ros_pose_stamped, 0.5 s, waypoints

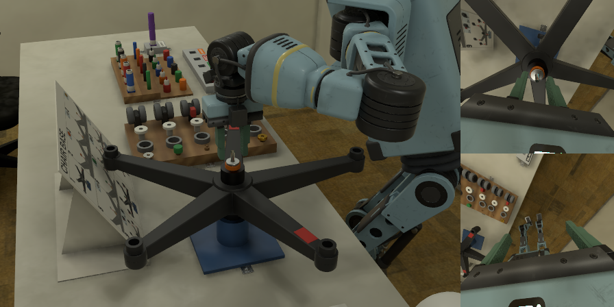R 402 -159 455, 0 0 -100, 0 -100 0, 110. L 195 519 203, -1 0 -100, -66 -75 0, 37. Base. Camera -319 1386 803, 44 -73 -52, -86 -51 0
right_pose: {position: {x: 0.4018, y: -0.1588, z: 0.4546}, orientation: {x: 1.000, y: 0.000, z: 0.001, w: 0.000}}
right_gripper: {position: 0.1100}
left_pose: {position: {x: 0.1954, y: 0.5190, z: 0.2032}, orientation: {x: 0.935, y: -0.355, z: -0.004, w: 0.000}}
left_gripper: {position: 0.0373}
base: {forward: 0.0000, left: 0.0000, turn_left: 0.000}

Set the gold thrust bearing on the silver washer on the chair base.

left_pose: {position: {x: 0.2829, y: 0.3846, z: 0.2447}, orientation: {x: 0.935, y: -0.355, z: -0.004, w: 0.001}}
left_gripper: {position: 0.0433}
base: {forward: 0.0000, left: -0.0003, turn_left: 0.000}
